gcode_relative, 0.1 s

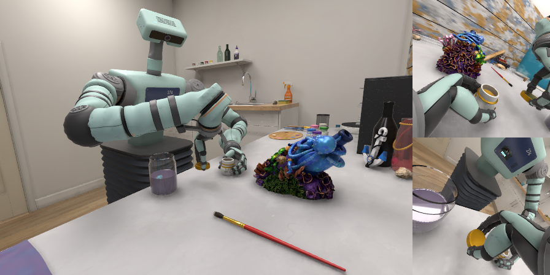R 479 -162 62, 0 -1 -100, -77 64 -1, 35, tips 13 15 104, 17 62 105, 3 62 105. L 504 -58 22, 0 -94 -35, -100 0 0, 39, tips 13 -13 104, 18 -63 105, 3 -65 105. Camera 847 -603 254, -61 77 -20, 79 61 -4

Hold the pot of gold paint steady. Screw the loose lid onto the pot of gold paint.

T1 G91 G1 X4.3 Y18.5 Z3.0 A0.0 B0.0 C0.0 S19.9
T2 G91 G1 X0.0 Y-0.1 Z0.0 A0.0 B0.0 C0.0 S24.3
